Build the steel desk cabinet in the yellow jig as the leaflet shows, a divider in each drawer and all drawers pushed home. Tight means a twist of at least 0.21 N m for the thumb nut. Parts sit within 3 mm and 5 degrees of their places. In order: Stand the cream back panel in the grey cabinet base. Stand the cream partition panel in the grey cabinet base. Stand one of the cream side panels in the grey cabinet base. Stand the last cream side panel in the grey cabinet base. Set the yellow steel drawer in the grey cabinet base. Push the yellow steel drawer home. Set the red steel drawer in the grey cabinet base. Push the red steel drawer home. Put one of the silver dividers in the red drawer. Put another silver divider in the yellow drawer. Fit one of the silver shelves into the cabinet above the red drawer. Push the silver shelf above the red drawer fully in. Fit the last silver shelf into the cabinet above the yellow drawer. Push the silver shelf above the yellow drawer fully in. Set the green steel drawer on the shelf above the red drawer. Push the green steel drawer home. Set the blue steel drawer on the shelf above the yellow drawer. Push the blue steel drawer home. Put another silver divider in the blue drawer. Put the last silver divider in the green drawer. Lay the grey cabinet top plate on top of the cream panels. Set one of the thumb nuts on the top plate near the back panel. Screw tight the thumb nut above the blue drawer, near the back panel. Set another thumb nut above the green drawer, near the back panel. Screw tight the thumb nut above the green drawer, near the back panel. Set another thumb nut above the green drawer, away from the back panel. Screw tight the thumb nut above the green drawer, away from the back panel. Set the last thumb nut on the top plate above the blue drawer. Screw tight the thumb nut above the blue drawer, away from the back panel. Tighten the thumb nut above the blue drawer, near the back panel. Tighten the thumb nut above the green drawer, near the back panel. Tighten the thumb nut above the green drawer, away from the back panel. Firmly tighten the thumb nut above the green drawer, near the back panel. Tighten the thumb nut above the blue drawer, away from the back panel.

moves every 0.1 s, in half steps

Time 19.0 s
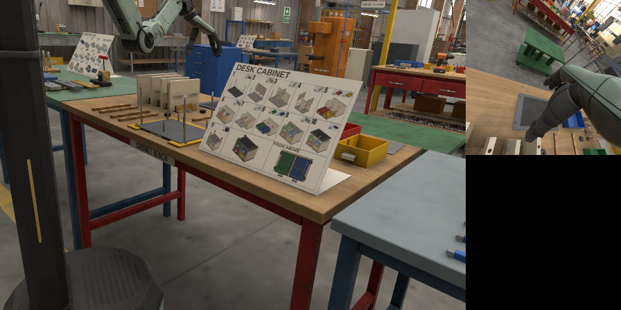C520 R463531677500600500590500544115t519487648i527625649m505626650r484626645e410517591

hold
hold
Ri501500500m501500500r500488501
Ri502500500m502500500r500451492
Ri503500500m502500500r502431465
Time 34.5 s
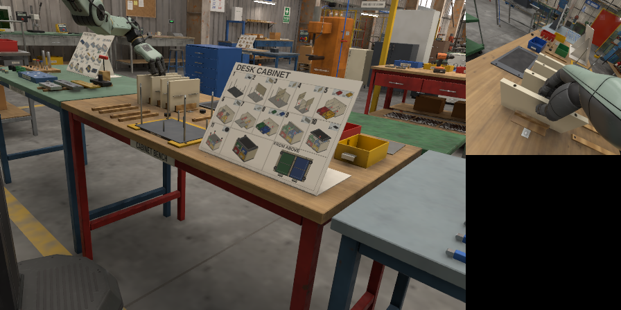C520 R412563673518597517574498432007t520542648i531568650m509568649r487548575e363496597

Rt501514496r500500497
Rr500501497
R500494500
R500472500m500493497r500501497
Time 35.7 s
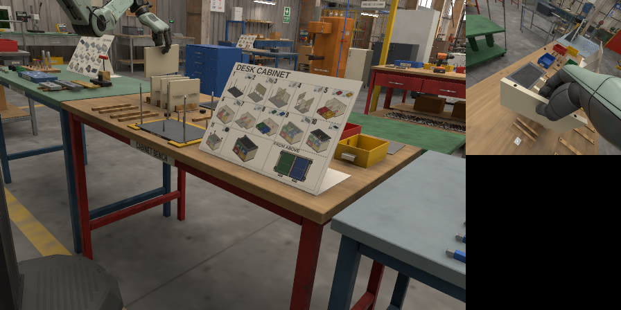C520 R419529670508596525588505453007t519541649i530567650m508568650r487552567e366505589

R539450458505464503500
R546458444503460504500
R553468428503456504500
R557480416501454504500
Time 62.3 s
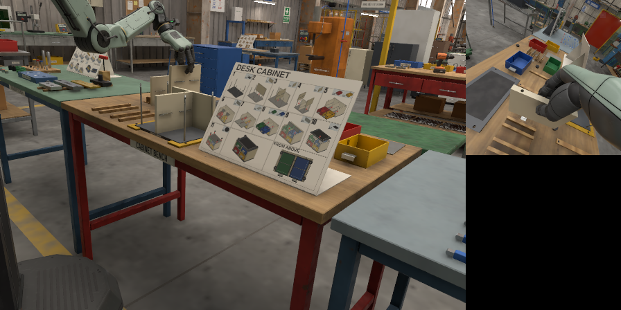C520 R450544631516597516573499432009t519540649i531568651m508569650r487551567e377516567

R500448498e500458502
R500450500t503516495e500458502
R500462500e500460500
R500476500e498466498
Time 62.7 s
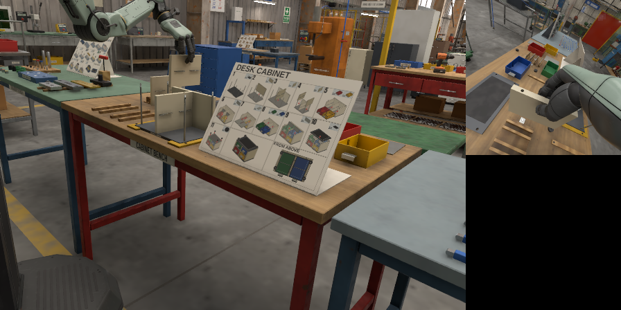C520 R450534631516597516573499432009t519540649i531568651m508569650r487551567e377506567

hold
hold
hold
hold
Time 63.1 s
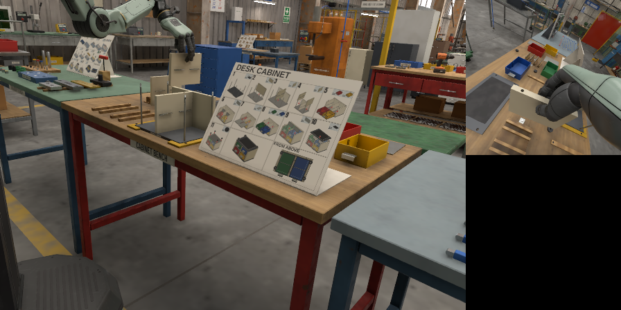C520 R450534631516597516573499432009t519540649i531568651m508569650r487551567e377504567

hold
B498500500
B489500500
B477500500
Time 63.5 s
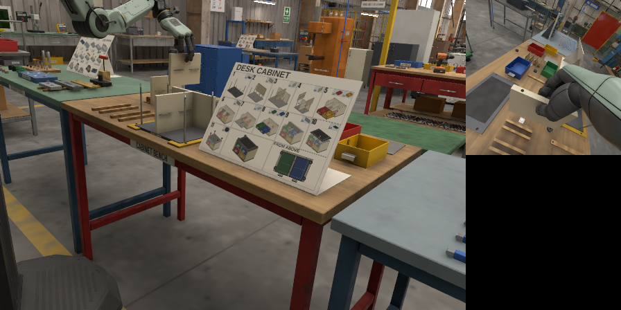C520 R449534631516598516573499432009t519540649i531568651m508569650r487551567e375504566

B466500500
B457500500
B450500500
B447500500
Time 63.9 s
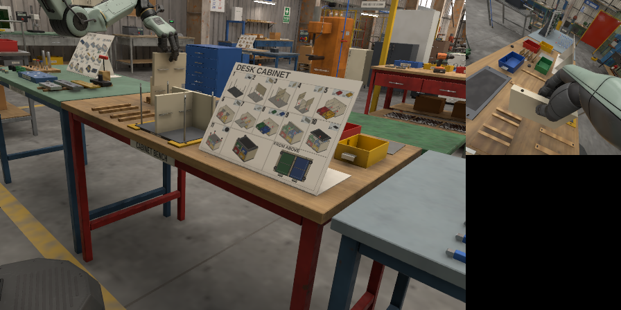C520 R432533622516597516573499432009t519540649i531568651m508569650r487551567e359504558

B447500500
B449500501
B454500501
B463500500
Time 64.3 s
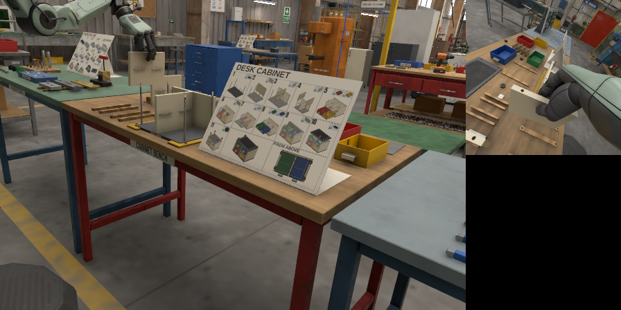C520 R411533612516597516574499432009t519540649i531568651m508569650r487551567e339504548

B474500500
B486500500
Rt503515496i498490496
hold
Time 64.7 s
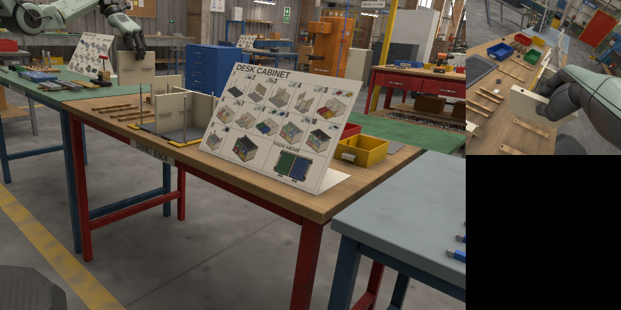C520 R405533609516597516574499432009t519540649i531567651m508569650r487551567e332504545

hold
hold
hold
hold
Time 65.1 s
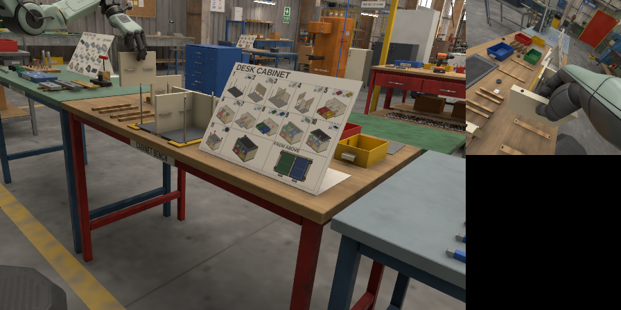C520 R405533609516597516573499432009t519540649i531567650m508569650r487551567e332504545

hold
hold
R516484478
R533468451
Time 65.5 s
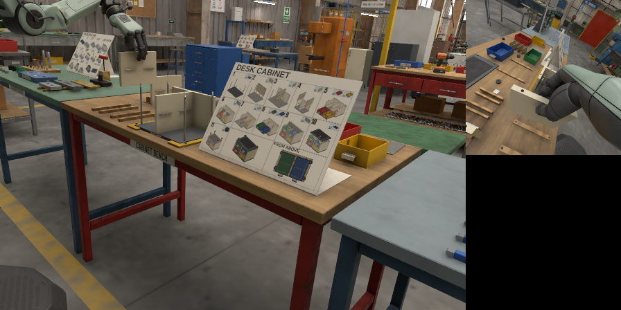C520 R407532608516597516574499432009t519540649i531567650m508569650r487551567e333505544

R546460432
R554456422
R558452419500502498500
R556452422
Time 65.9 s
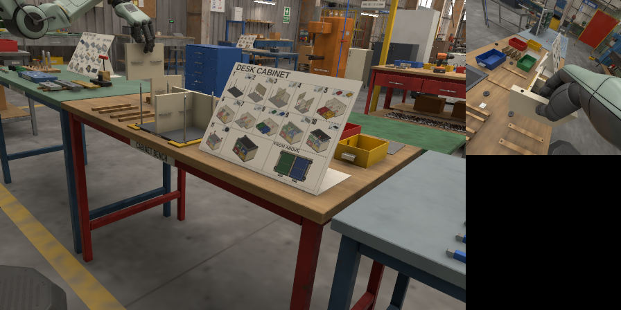C520 R416524593516597516574499432009t519540649i531567650m508569650r487551567e338507538

R551456425500500498500
R543464430
R533488449500500498500
R521510469
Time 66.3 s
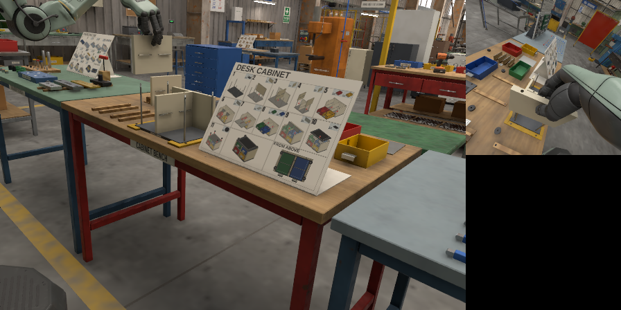C520 R428516577517597517574499432009t519540649i531567650m508569650r487551567e342508532

R508520486
R502518498
R498516500
R498514500
